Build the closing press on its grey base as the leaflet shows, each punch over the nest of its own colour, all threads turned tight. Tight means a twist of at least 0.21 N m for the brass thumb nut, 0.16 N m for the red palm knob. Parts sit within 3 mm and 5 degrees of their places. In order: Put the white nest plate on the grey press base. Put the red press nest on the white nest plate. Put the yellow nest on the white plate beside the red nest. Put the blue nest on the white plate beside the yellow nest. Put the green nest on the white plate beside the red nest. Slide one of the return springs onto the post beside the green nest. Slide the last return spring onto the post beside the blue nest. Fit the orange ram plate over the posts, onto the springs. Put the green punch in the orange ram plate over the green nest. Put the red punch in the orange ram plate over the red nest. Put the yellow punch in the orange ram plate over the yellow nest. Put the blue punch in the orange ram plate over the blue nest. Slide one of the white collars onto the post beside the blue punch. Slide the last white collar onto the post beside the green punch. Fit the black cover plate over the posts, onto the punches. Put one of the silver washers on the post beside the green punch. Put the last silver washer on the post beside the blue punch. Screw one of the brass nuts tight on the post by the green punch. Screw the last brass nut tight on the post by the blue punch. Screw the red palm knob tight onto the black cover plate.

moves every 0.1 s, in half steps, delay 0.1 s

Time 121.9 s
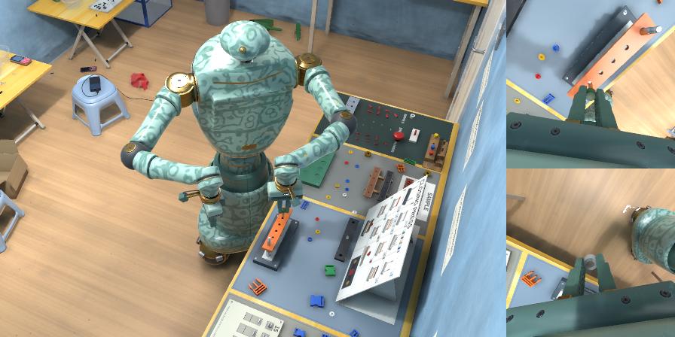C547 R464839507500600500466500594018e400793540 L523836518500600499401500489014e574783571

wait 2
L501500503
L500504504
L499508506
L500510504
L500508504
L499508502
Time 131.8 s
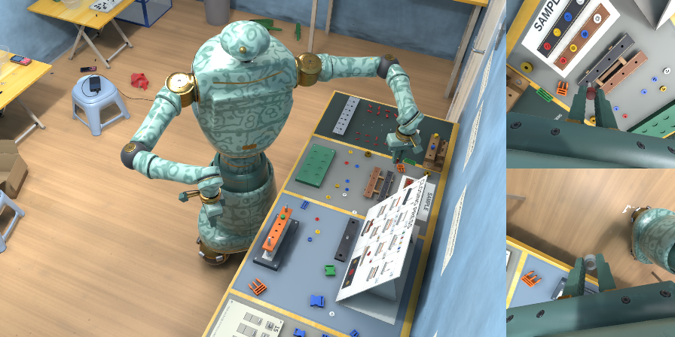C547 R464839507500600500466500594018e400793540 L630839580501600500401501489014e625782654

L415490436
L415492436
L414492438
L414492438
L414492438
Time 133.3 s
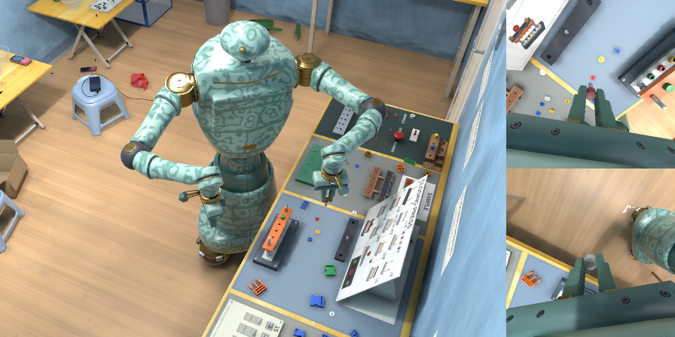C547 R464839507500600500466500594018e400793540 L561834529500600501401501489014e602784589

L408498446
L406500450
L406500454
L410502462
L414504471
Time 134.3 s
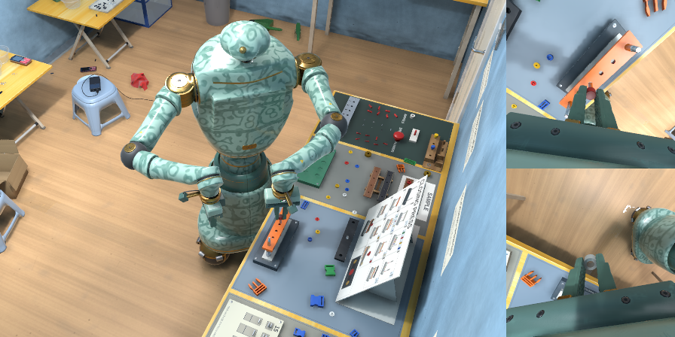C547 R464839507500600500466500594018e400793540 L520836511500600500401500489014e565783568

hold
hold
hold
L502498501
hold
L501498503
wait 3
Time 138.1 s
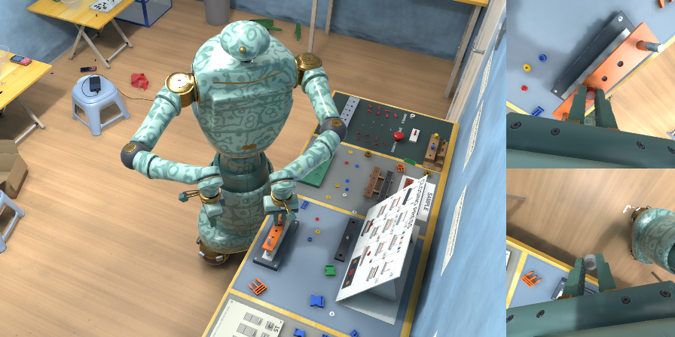C547 R464839507500600500466500594018e400793540 L520846512500600500401500489014e566789569

hold
L499498502
hold
L501486503
L504474502
L524472504
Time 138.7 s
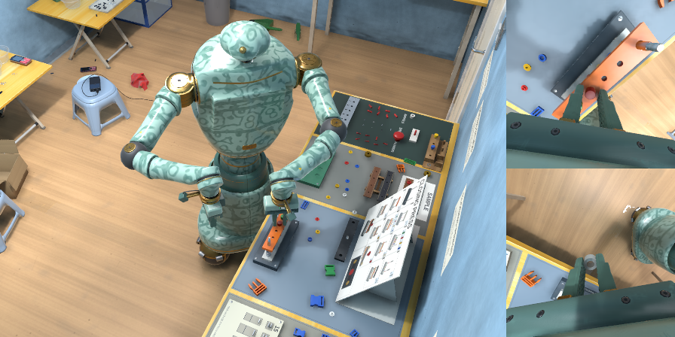C547 R464839507500600500466500594018e400793540 L520846513500600500401500489023e566789569

L550478511
L575484522
L592488534
L598492545
L599496552
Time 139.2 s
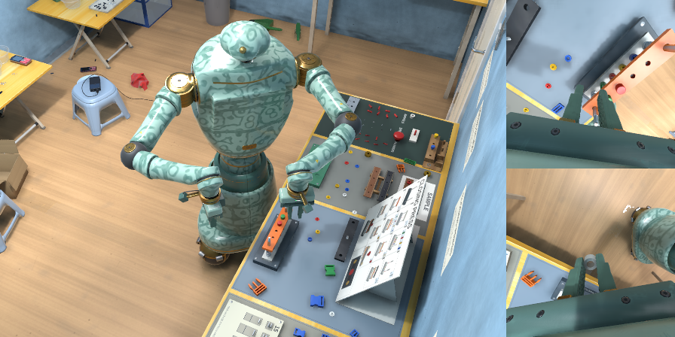C547 R464839507500600500466500594018e400793540 L533841516500600500401500489023e581786574

L598498556
L592500558
L593502563
L592504564
L591504566
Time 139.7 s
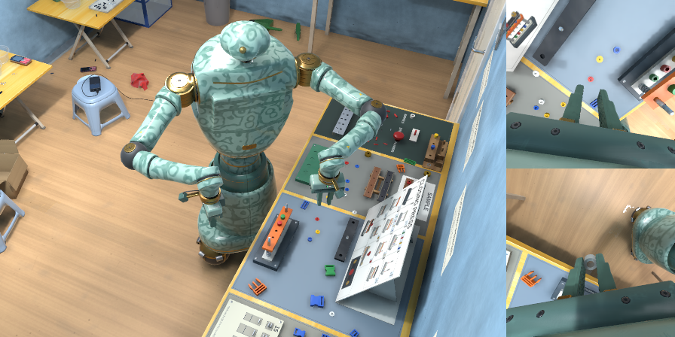C547 R464839507500600500466500594018e400793540 L562840532500600499401500489023e604786591

L588504567
L588504569
L588504569
L587506571
L584506572500500500503
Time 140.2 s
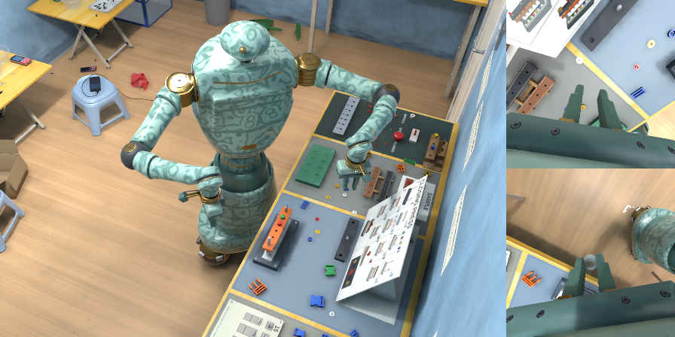C547 R464839507500600500466500594018e400793540 L586841550500600499401500489023e620786615

L584506572
L582506571
L582506571
L583506574
L581506575
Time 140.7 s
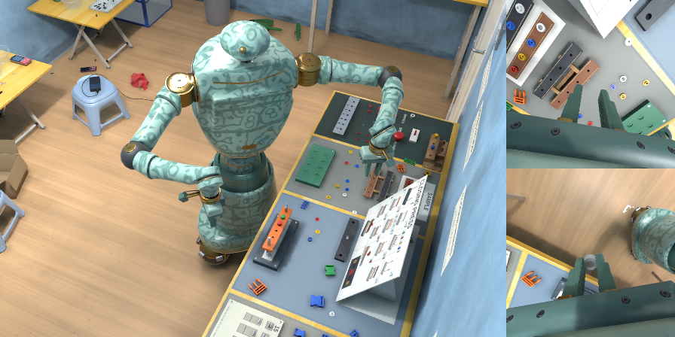C547 R464839507500600500466500594018e400793540 L609843570500600499401500489026e625784641

L581508575
L581508575
L582506576
L581508573
L581508573
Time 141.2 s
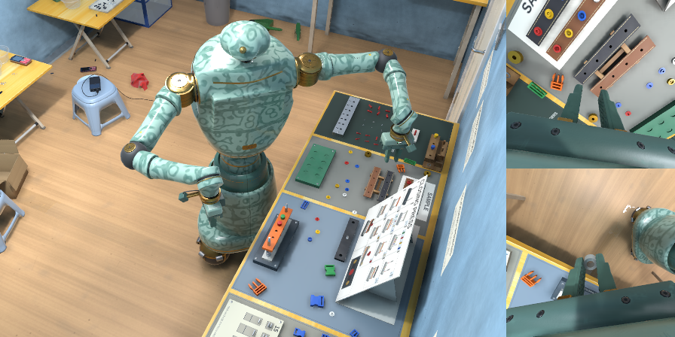C547 R464839507500600500466500594018e400793540 L632845591500600499401499489026e623780662

L581508575
L579508574
L581510575
L580510572e495504517
L581510573
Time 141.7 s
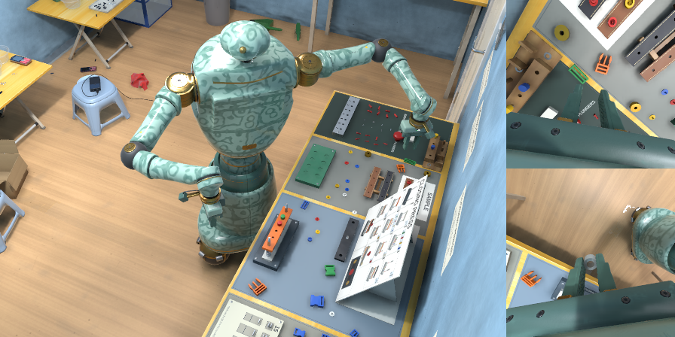C547 R464839507500600500466500594018e400793540 L654848611499600499401499489026e620776673

L581510573
L581512573
L582512571
L578512565
L572514560
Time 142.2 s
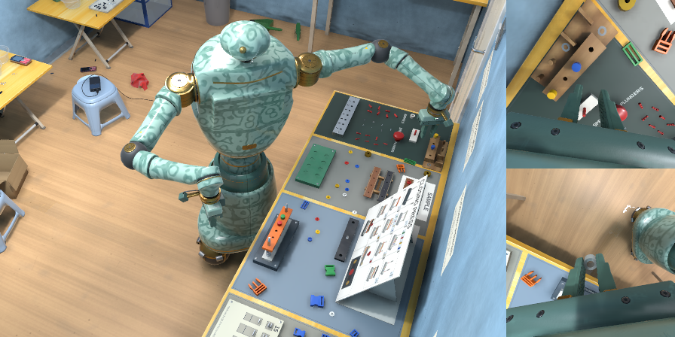C547 R464839507500600500466500594018e400793540 L675851629499600499401499489026e620778672

L559514546
L538514528
L519508513
hold
L500500500
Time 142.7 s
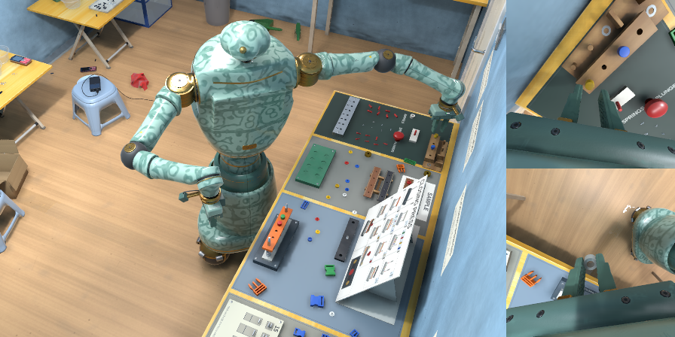C547 R464839507500600500466500594018e400793540 L690855642499600499401499489026e623782663

hold
hold
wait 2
L498500499
hold
hold
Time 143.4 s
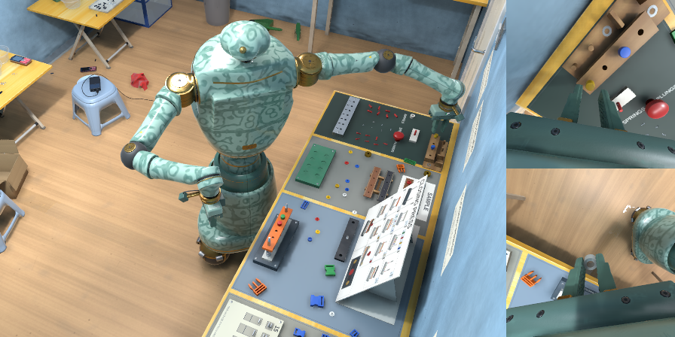C547 R464839507500600500466500594018e400793540 L690855642500600500401500489026e623782663

L500514500
L500528500
L501532498
L500526500
L499514502
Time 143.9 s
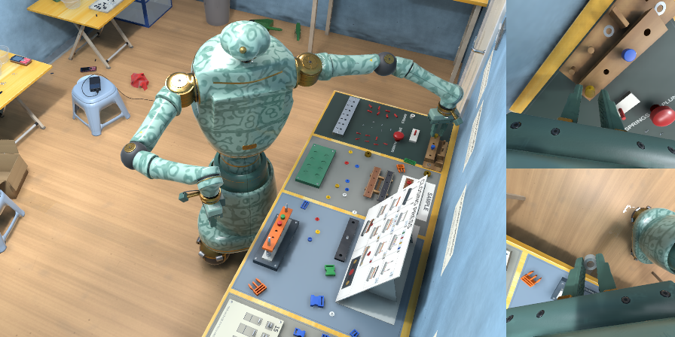C547 R464839507500600500466500594018e400793540 L690861641500600500401500489026e624783660

hold
hold
L500498500501500498474
hold
hold
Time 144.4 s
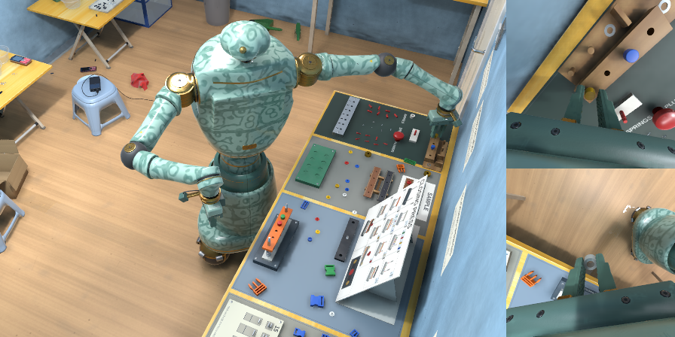C547 R464839507500600500466500594018e400793540 L690862641500600500401500489015e624784660

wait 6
L499498502
hold
hold
hold
L500478500
L498458499
L487448494499500502500
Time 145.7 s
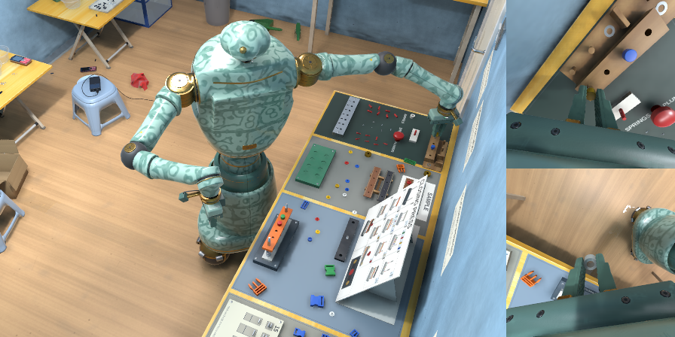C547 R464839507500600500466500594018e400793540 L690859641501600500401501489014e624783661

L476446485
L454448465
L432454446e485484550
L418462438
L415468434
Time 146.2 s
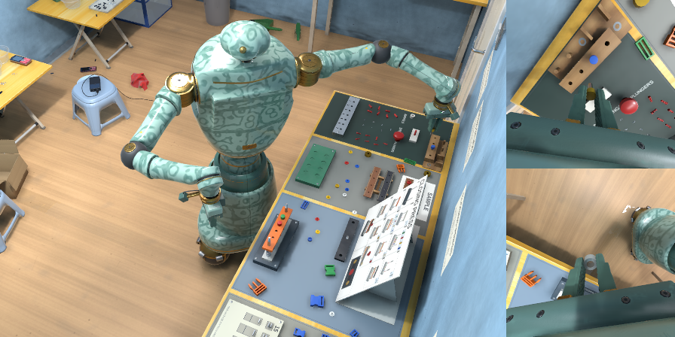C547 R464839507500600500466500594018e400793540 L681846634501600500401501489014e620778672

L413474433501500503500
L412478431
L413480433
L413480433
L411482430e508508482
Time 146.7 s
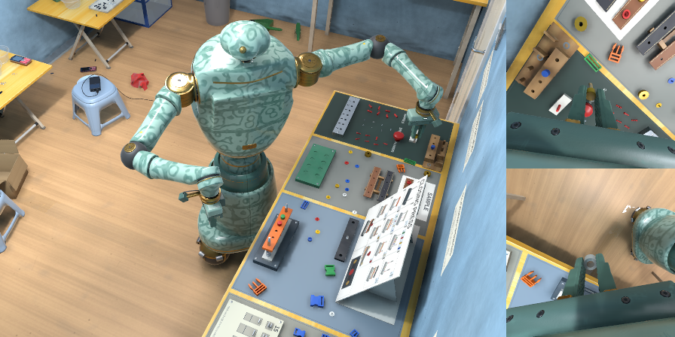C547 R464839507500600500466500594018e400793540 L658839616501600500401501489014e618775676

L411484430
L411486430
L412486433
L412486431
L412488431
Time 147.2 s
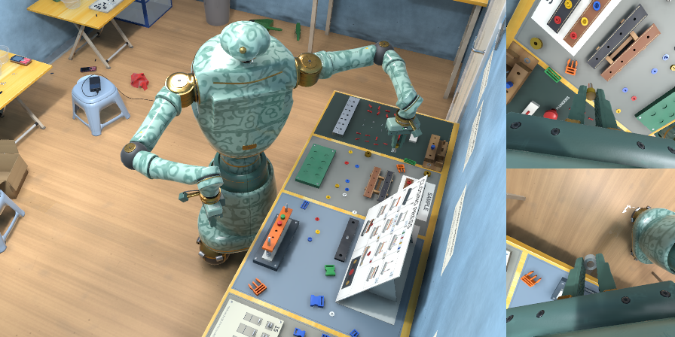C547 R464839507500600500466500594018e400793540 L634834597501600500401501488014e622777668

L413488433
L413488433
L414488432e508516416
L412490431
L412490433
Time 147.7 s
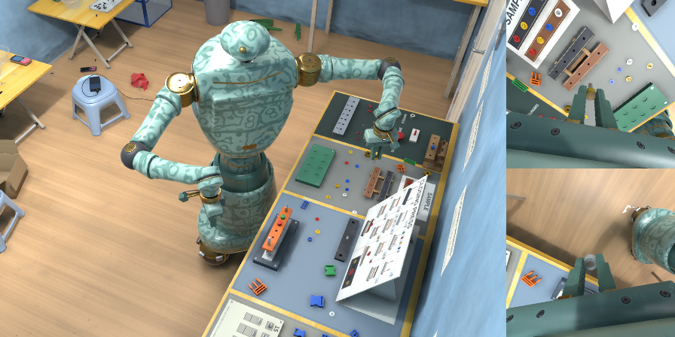C547 R464839507500600500466500594018e400793540 L608831576500600500401500489014e625782649

L413492433
L414490432
L412492431
L412492433
L412492433
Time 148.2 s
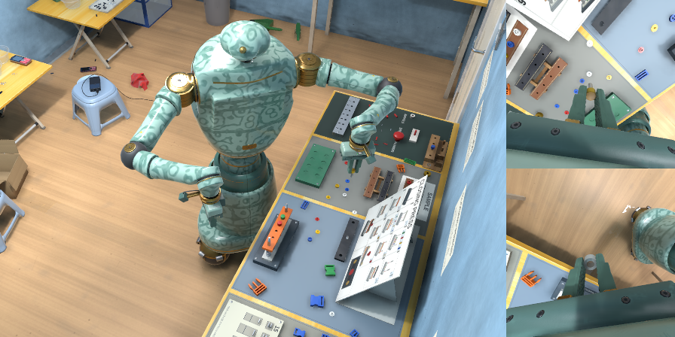C547 R464839507500600500466500594018e400793540 L586829559500600501401500489014e622784621

L413494433
L412496431
L414496432
L413498433
L413500433
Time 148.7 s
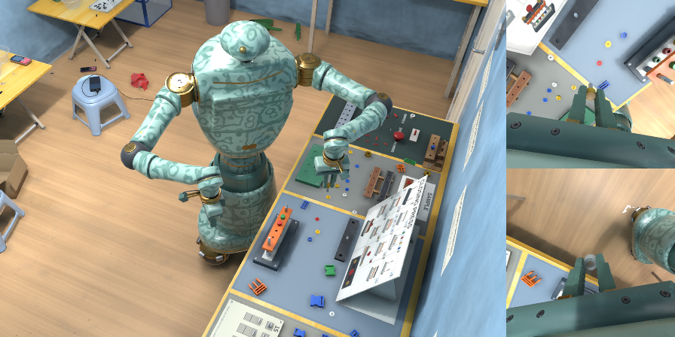C547 R464839507500600500466500594018e400793540 L560828538500600501401501489014e608783595

L414500432e420504430
L414502432e415508436
L414506432e409506443
L414508432e401506448
L416512432
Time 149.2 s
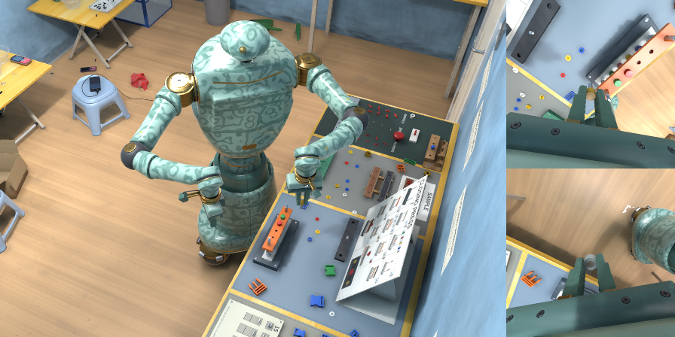C547 R464839507500600500466500594018e400793540 L538828521500600501401500489014e585783576

L421518437
L431524443
L453530462
L477530479
L493516490
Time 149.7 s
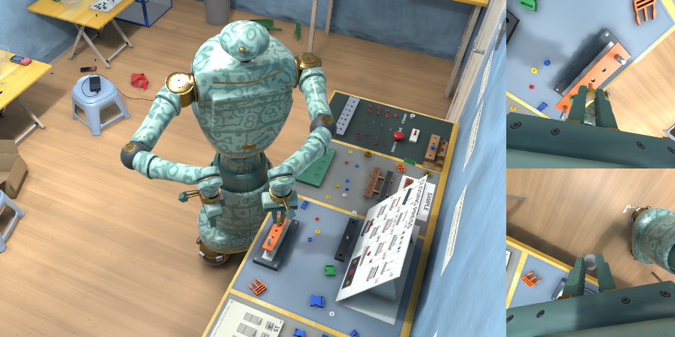C547 R464839507500600500466500594018e400793540 L518835505500600501401500489014e556785567

L501504498
hold
hold
hold
L500502504
L499506506
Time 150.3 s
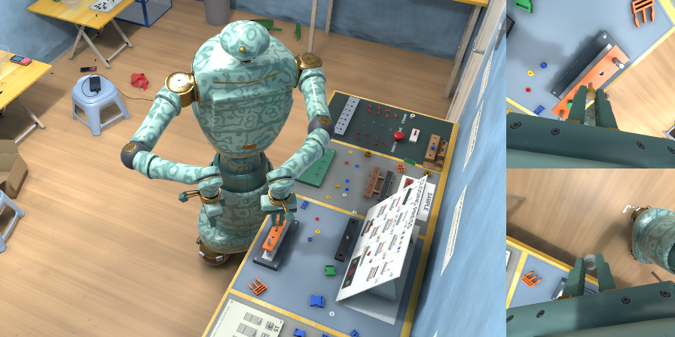C547 R464839507500600500466500594018e400793540 L518836504500600500401500489014e555786567

L499508506
L498508505
L498508504
L501508503
L502508501
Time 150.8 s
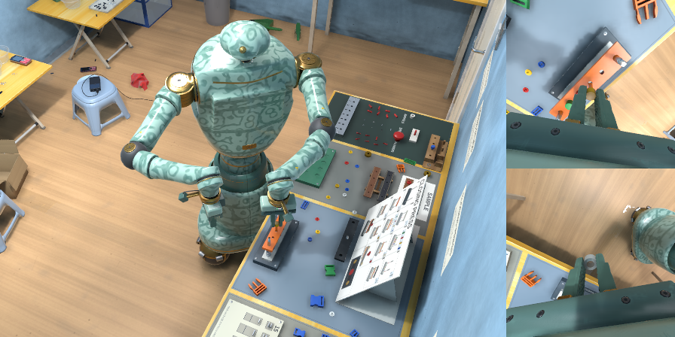C547 R464839507500600500466500594018e400793540 L517839506500600500401500489014e556787567

L500508500
L499508502
L501510503
L501510503
L500510500
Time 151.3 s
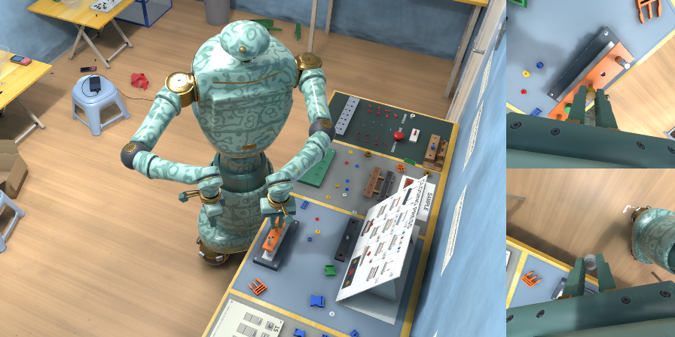C547 R464839507500600500466500594018e400793540 L517841506500600500401500489014e556789567

L500508500
L499508502
L501508503
L500508500
L500508500
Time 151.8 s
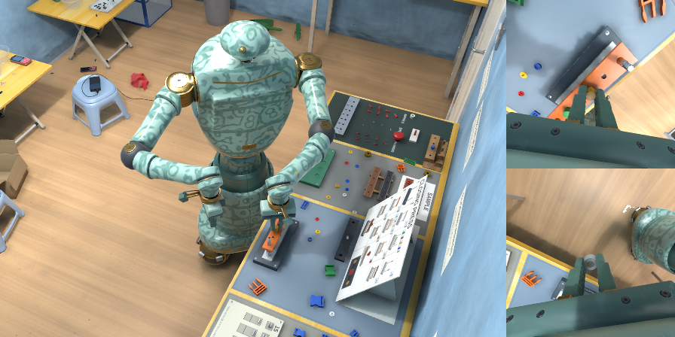C547 R464839507500600500466500594018e400793540 L517844506500600500401500489014e556790567

L499510502
L501510503
L501508503
hold
hold
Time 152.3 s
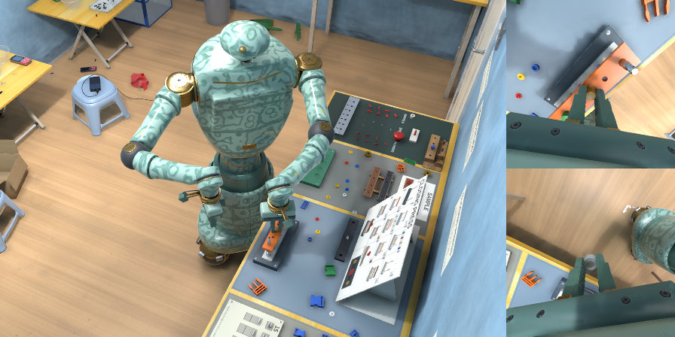C547 R464839507500600500466500594018e400793540 L517847506500600500401500489014e555792568

L500502500500500500510
L500502500500500500509
hold
L499498502
L499488502
L501474503
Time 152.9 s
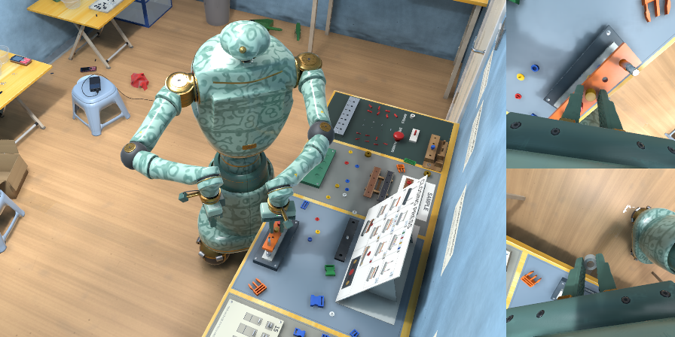C547 R464839507500600500466500594018e400793540 L517847506500600500401500489023e555792568

L515468511
L536472527
L559478544
L578484556
L588490563
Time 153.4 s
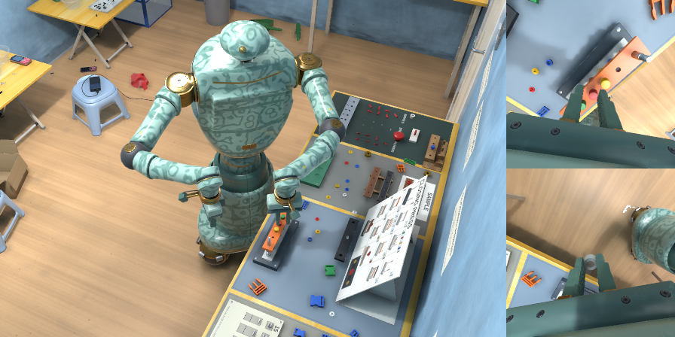C547 R464839507500600500466500594018e400793540 L525840511500600499401500489023e568790570

L591494566
L591496566
L593496567
L591498566
L591500566
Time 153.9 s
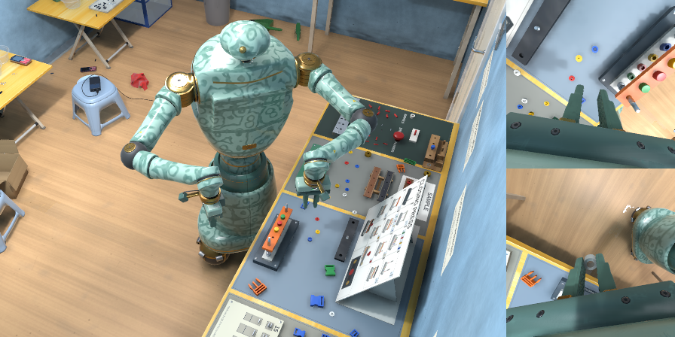C547 R464839507500600500466500594018e400793540 L549839528500600499401500489023e596790584

L591502566
L591502566e562506582
L591502566e556506586
L589504566
L591504566503500499503
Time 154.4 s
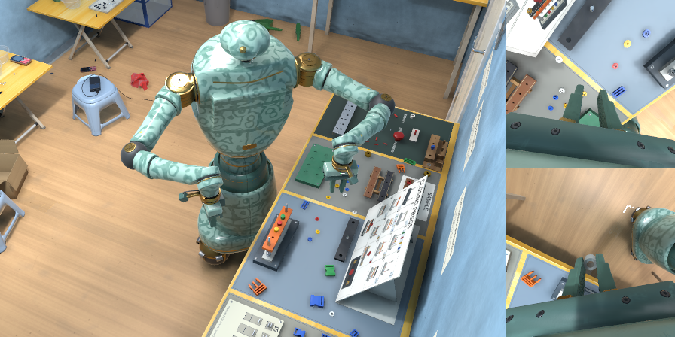C547 R464839507500600500466500594018e400793540 L574839546500600499401500489023e615790606

L591504566
L591504566
L589504566
L590506564
L590506564
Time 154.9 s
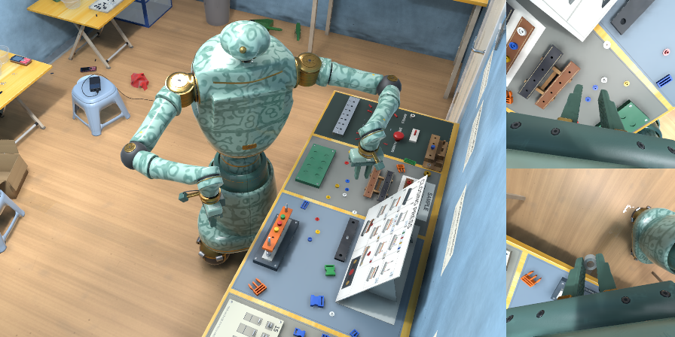C547 R464839507500600500466500594018e400793540 L599841564500600500401500489026e624788632

L589506566
L589506566
L590506564
L589508566
L589508566
